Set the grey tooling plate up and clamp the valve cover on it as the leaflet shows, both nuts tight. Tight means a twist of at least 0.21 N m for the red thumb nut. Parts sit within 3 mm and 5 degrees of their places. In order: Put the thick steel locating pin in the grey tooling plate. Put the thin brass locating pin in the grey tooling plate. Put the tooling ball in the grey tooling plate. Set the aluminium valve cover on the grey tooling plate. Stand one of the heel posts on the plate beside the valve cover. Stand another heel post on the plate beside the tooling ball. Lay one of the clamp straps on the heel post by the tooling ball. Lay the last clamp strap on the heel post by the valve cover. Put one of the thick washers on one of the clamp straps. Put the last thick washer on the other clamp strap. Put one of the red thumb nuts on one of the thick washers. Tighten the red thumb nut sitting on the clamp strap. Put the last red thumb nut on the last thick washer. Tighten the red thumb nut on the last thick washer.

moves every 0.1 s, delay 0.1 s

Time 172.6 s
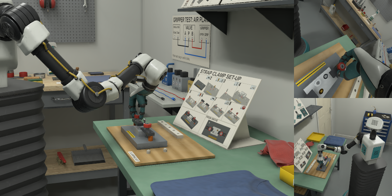C511 R492595648500600500438500579027t515524625i524565626m506565626r490540566l479539560e450563581

R499498499t500513497i499496498m500497498r500500497l500500498
R499498499500502500500t501515497i499494499m500494498l501500497
R498497500500509500500i499493499r500500497l501501497
R498497500500520500500r500500497l501501497
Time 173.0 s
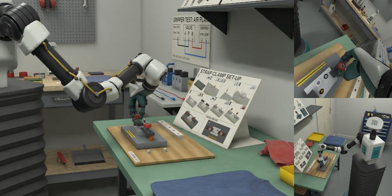C511 R492595647500600500442500582025t515526624i524565626m507566625r490540563l479539557e450564579

R498498500500536500500i499493498r500500497
R499498500500549499500r500500497l500500498
R498498500500555499500
R498498500500557499500r500501497l500500498
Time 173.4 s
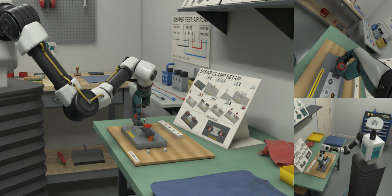C511 R492595647500600499501501600024t515526625i524565626m507566626r490540560l479540554e441571570

R498498500500556500500
R499498500500555499500l500501498
R499498500500555499500t503512497r499501498
R498498500499555499500
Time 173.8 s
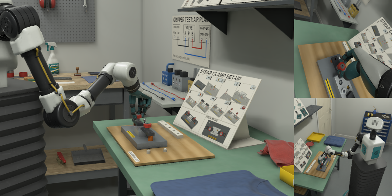C511 R492595647499600501564500576025t515526625i524565626m507566626r490541557l479540552e427577575

R498498500499556500500
R498498500498556500500r500501499l500501499
R498498500498557500500
R498498500498557500500
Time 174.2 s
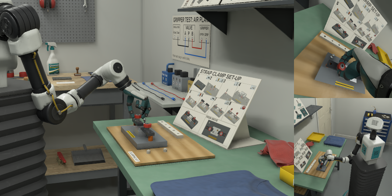C511 R492596647499600501600501508025t516527624i524566626m507566626r490542556l478541551e413577593

R498498500499558500500
R498498500499556500500t501509498i499494498m499495498
R498497500499545500500t500504499i500498499m500498499
R498497500499529500500t500499500i500501500m500501500
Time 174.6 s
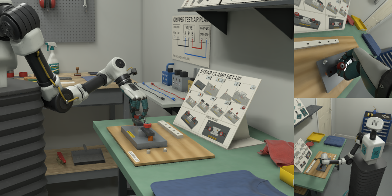C511 R492596647500600500572500430025t516526625i524566626m506566626r490543556l478542551e418568611

R498497500499508500500t500497500i500503500m500503500
R498498500500489500500t500495500i500505500m500505500
R498499500500468500500t500494500i499507500m500506500r500498503l500499501
R499499500500453500500t500497500i499504500m500504500r500498506l501498505
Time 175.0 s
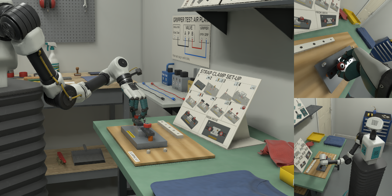C511 R492595647500600500579500438035t515521625i524571626m506571626r490542556l478542551e417569609

R499499499500445500500r500499505l500499504
R499498499500443500500t500501500r500500503l501498504
R499498500501443500500r500501504l501498503
R499498500501443500500l501499503
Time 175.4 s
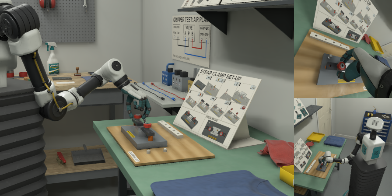C511 R492596647499600499599501512038t515521625i524573626m506573626r490541562l479539556e413577595

R499498500501443499500r500500502
R499498500501444499500r500500502l500500501
R499498500501445500500r500499501l500500501
R499498501501446501500r500499501
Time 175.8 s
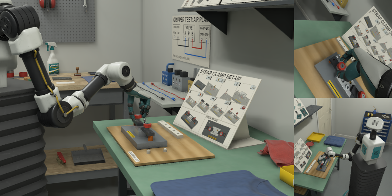C511 R492596647501600499568500573037t515521625i524573626m506573626r490541565l479539558e421578581

R498498501500445501500r500499501
R499498500500443501500
R499498500501443501500
R500497500501444502500t500503500i500497500m500497500
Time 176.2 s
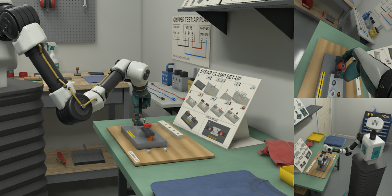C511 R492596647501600499495501600037t515521625i524573626m506573626r490540566l479539559e439572570

R499497501501453501500t500506500i500494500m500494500
R499497501501467501500i500494500
R498498500500482501500t499505500i500494500m500494500
Rt499500500i500494500m500494500
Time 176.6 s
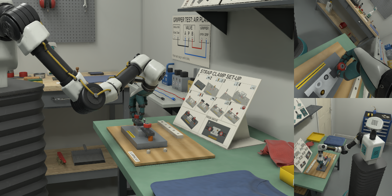C511 R492596647500600500441500581028t516524625i524567626m506567626r490540566l479539559e449564579

Ri500494500m500494500
Rt499506499i500498499m500498499
Rt500512497i499497498m500498498r500501498l500501499
R500498499500502500500t500516496i499496498m500496497r500500497l501500497
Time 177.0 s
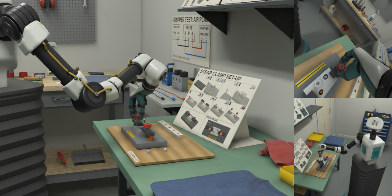C511 R492596648500600500439500579026t516524625i524565626m506565626r490540566l479539559e450563581

R499498499500510500500l501501497
R499498500500521500500t500512498r500500497
R499498500500537499500t500508498m500495498r500500497l501500498
R499498500500550499500i499495499r500500497l500500498
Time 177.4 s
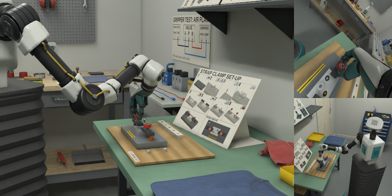C511 R492596647500600500464500593025t516526625i524565625m507566625r490540562l479540556e447566574

R499498500500556499500t501509498r500500497l500500498
R499498500500557500500t501510498m499494498r500500497l500500498
R499498501500555500500t501511497i499494498m499493497l500501498
R499498500500555499500t501512497i499493498r500501498l500501498
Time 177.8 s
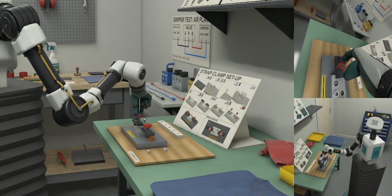C511 R492596647499600500541500591025t516526624i524565626m506566625r491540559l479540553e432575572

R499498500499555499500
R499498500499554500500m500493498r499501499l500501499
R499498500499555500500r499501499
R499498499499557499500
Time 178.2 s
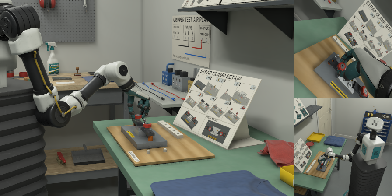C511 R492596648499600501593500536025t515526624i524565625m507566625r490541557l478541551e415578589

R498498500498557500500
R498498500498556500500t502510498i499495499m499494498r500501499
R498498500499557500500t502511498i499494499m499493498
R498498499499555500500t501509498i499495499m500495498
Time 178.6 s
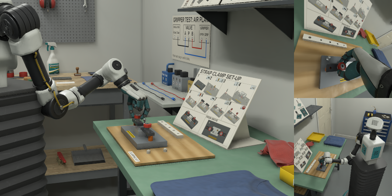C511 R492596647500600500594500467025t516526624i524565626m506566626r490542556l478541551e412574602

R498497500499543500500t500503499i500498499m500498499
R498497500499527500500t499499500i500501500m500501500r500499500
R498498499500506500500t500497500i500503500m500503500
R498498499500487500500t500495500i500505500m500505500
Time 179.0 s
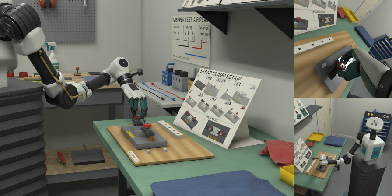C511 R492596647500600500565500424027t515525625i524567626m506568626r490542556l478541551e419567612

R498499500500466500500t500495500i500506500m500505500r500498503l500500503
R498499500500451500500t499497500i500504500r500499506l500499503
R499499499500445500500t499500500r500500505l500499504
R500498499500444500500t500501500r500500503l501498504
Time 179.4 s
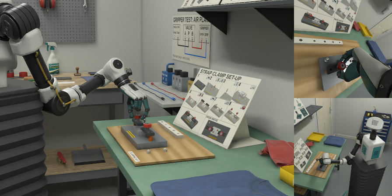C511 R492596647500600500594500466038t515520625i524572626m506573626r490540561l478541554e414572605

R500498500500443500500r500500502l500500503
R499498500501443500500r500500502l500500502
R499498500501443500500r500500502l500500502
R499498501501445500500r500500502
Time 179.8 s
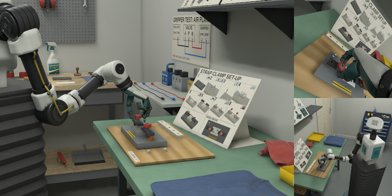C511 R492596647499600499590501544037t515521625i524572626m506573626r490540564l478540558e415578590

R499498501501445500500r500500502
R498498501501446500500l501500501
R498498500501445501500
R499498500501444501500
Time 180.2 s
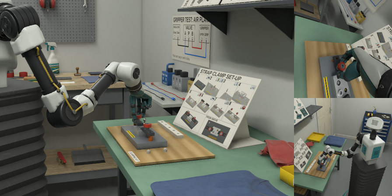C511 R492596647501600499533501594037t515521625i524572626m506573626r490540566l479539559e431576573

R500497500501443501500
R500497500500444501500t500504500i500495500m500495500
R499497500500455501500t500505500i500494500m500494500
R499497501501469501500t500505500i500494500m500494500
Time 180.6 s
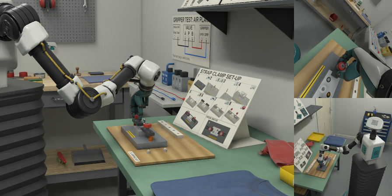C511 R492596647501600499457501590033t515523625i524570626m506571626r490540566l479539559e447567574

R498498500500483501500t500505500i500494500m500494500
Rt499500500i500494500m500494500
Rt499503499i500498499m500498499
Rt500508498i499497499m500497498r500500499l500500499
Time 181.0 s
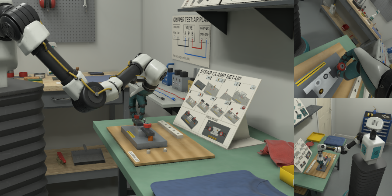C511 R492596648500600500438500579026t516524625i524565626m506565627r490540566l479539559e450563581

Rt501513497i499496498m500496497r500500497l500500497
R499498499500503500500t501514497i499495499m500494498
R499498500500511500500i499494498r500500497
R499498500500523500500r500500497l501500498
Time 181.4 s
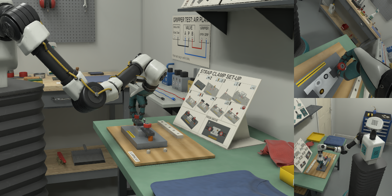C511 R492596647500600500441500581025t516526624i524565626m506566626r490540563l479540557e450563580

R498498500500539500500t501512497m499493497l501501498
R498498500500550499500r500500497l501501498
R498498500500555499500r500500497l500500498
R499498500500556499500
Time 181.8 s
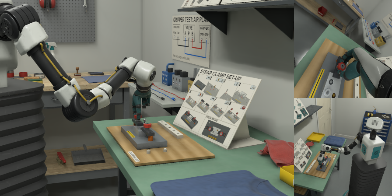C511 R492596647500600499505501600024t515527624i524565625m506566625r490540560l479540554e440571570

R499498500500555499500r500501497l500500498
R499498500500555499500
R499498500500555499500
R499498500499555499500t502512497r499501499l500501499
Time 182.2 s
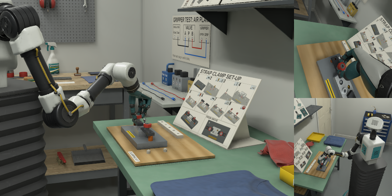C511 R492596647499600500567500575024t515527624i524565625m506566625r490541557l479540552e426577576

R499498500499556500500
R499498500499557500500
R498498500498556500500i499493498r500502499l500501499
R498497500498556500500
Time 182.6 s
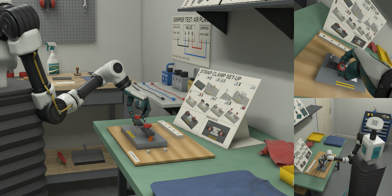C511 R492596647499600501600501505024t515527624i524565625m506565625r490542556l478541551e413577593

R498497500499557499500
R498497500499554499500t501508498i499495499m500496499
R498497500499541500500t500502500i500499500m500499500r500499500
R498497500500525500500t500499500i500501500m500501500
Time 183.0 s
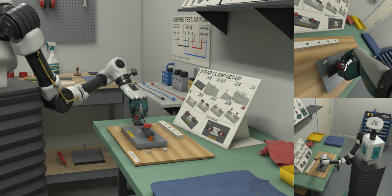C511 R492596647500600500571500430025t515526624i524566626m506566626r490543556l478542551e418568611

R498498500500504500500t500497500i500503500m500503500
R498498500500485500500t501495500i500506500m500505500r500500501l500499501
R499499500500465500500t500495500i499506500m500506500r500499504l500498504
R499499500500451500500t500497500m500504500r500499503l500499503
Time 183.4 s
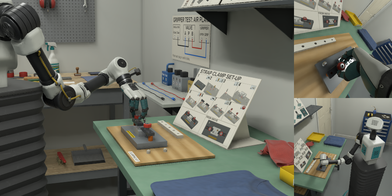C511 R492596647500600500577500436033t515523625i524570626m506570626r490542556l478541551e418568611

R499499499500444500500r500499506l501498505
R499498499500443500500t500501500l501500503
R499498500500443500500l500500503
R499498500501443500500r500500502l500500502
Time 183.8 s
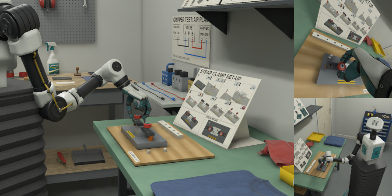C511 R492596647499600499598501517037t515521625i523573626m506573626r490541563l478540557e413577594

R499498500501444500500r500500502
R499498500501445500500r500500502
R499498501501445500500r500500502l501500501
R498498501501446500500
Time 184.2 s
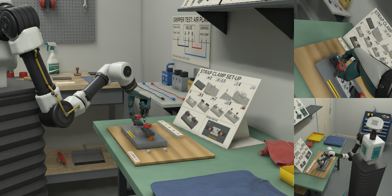C511 R492596647500600499564501577037t515522625i523573626m506573626r490541565l478540558e422578580

R498498500501445501500l500500501
R499498500500444501500
R500498500500444501500
R499498501501445502500t500505500i500495500m501494500
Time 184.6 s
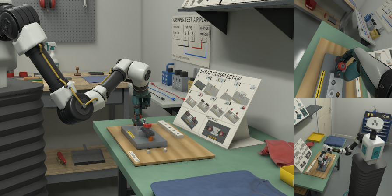C511 R492596647501600499492501600037t515522625i523573626m506573626r490541566l478540559e440571570

R499497501501455502500i500494500
R499497500501470501500t500505500i500494500m500494500
R498497500500485501500t499500500i500494500m500494500
Ri500494500m500494500
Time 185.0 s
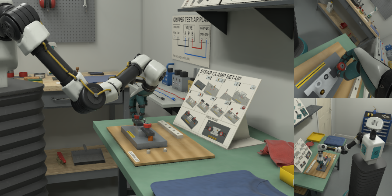C511 R492596647500600500439500580027t516525625i524567626m506566626r490541566l478540559e450563580

Rt499503499i500498499m500499499
R499498499500500500500t500509498i500498499m500498498r500500499
Rt501514497i499497499m500497498r500500497l501500498
Rt501514497i499495499m500494498
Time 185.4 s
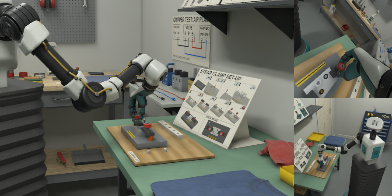C511 R492596647500600500439500579025t515526624i524565626m506565626r490541565l478540559e450563581

R499498500500504500500r500500497l501501497
R499498500500511500500i499494498r500500497
R499498499500524499500l500500498
R499498499500540499500r500500497l500500498
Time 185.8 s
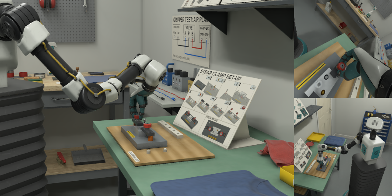C511 R492596647500600500448500585024t515526624i524565626m507565626r490541561l479540556e450564579

R499498500500552500500
R499498500500556500500m499493497r500501497l500501498
R499498500500556500500
R499498500500555499500i499493498r500501498l500501498
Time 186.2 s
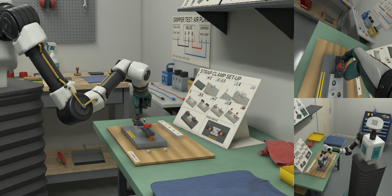C511 R492596647499600500517500599024t515527624i524566625m506565626r490541558l479541553e440571570

R499498500500555499500
R499498500499554499500t502512497r499501498l500501498
R499498500499554500500
R499498500499555500500
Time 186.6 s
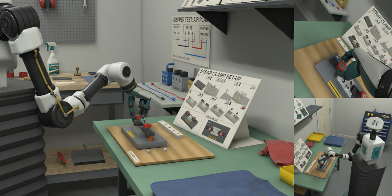C511 R492596647499600501586500550024t516527624i524565625m506565625r490542556l478542551e417579585

R499498500499556500500
R499498500498557500500
R499498500498557500500
R499498500499557499500
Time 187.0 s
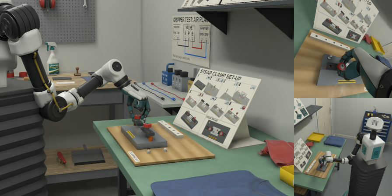C511 R492596647499600501599501483024t516526624i524565625m506565625r490542556l478542551e412576598

R499497500499553499500t500508498i499496499m500496499
R499497500499540500500t500502500i500499500m500499500
R499497500499523500500t500499500i500502500m500502500
R498498500500502500500t501497500i500504500m500504500
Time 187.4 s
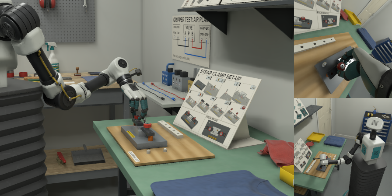C511 R492596647500600500568500427026t515525625i524566625m506566626r490542556l478542551e418568611

R498498500500483500500t501495500i500506500m500506500r500500501l500500501
R498499500500463501500i500505500r500500503l501498503
R498499500500450500500t500498500r500499504l501497504
R499499499501444500500t499500500r500498507l500499503
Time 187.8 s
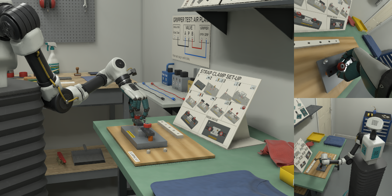C511 R492596647499600500588500452036t516521625i524571625m506571626r490542558l478541553e416570608

R499499499501443500500r500500504l500499502
R499498499500443500500r500500504l500500502
R499498500500444499500r500500502
R499498501501445499500r500500502l501500502
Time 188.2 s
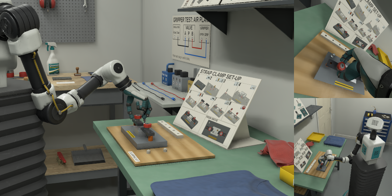C511 R492596647500600499592501539037t515521625i524572625m506572626r490541564l478540556e415578589

R499499501501445500500r500500502
R499498500501445501500l500500502
R499498500501445501500r500499501l500500502
R498498500501445501500
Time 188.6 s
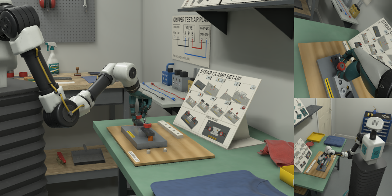C511 R492596647501600499539501592037t515521625i524572625m506572626r490541566l478540559e432575572

R498498500500444501500
R499498500500443501500
R499497501501445501500t500506500i500495500m501494500
R499497501501457501500
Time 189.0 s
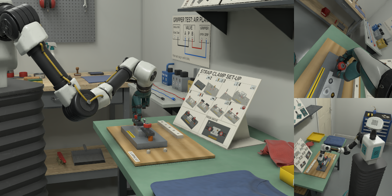C511 R492596647501600499462501592034t515522625i524571625m506571626r490540566l478540559e447567575

R499497500500471501500t500506500i500495500m500494500
R499498500500486501500t500501499i500495500m500494499
Ri500498500m500499499
R498498499t500506499m500497499
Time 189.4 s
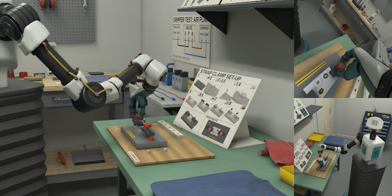C511 R492596648500600500439500579027t515524624i524566626m507565626r490540566l478540559e450563581

Rt500511498i499497499m500496498r500500497l501500498
Rt501514497i499495498m500494498
R498498500500504500500r500500497l501500497
R498498500500512500500i499494498r500500497
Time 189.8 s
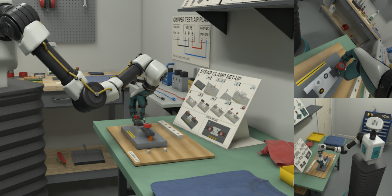C511 R492596647500600500439500579025t515527624i524567625m507566626r490540564l479540558e450563580

R498498499500526500500m499493498l501500498
R498498499500542500500i499495499r500500497l500500498
R498498500500552500500
R498498500500555499500r500501497l500500498
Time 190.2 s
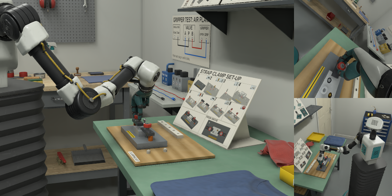C511 R492596647500600500479500598025t514527624i524567625m506566626r490540561l479540555e446567573

R499498500500555499500
R499498501500555499500m500493497r500501497l500501498
R499498501500555499500
R499498500500555499500
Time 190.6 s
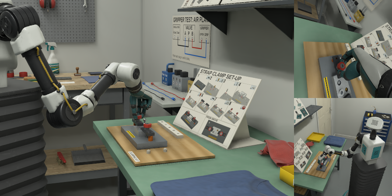C511 R492596647499600500554500584025t515527624i524567625m506565626r490541558l478540553e430576573

R499498500499554500500i499494499r500501499l500501499
R499498500499555500500
R499498501499556499500
R499498501498556499500m500494498r499502499
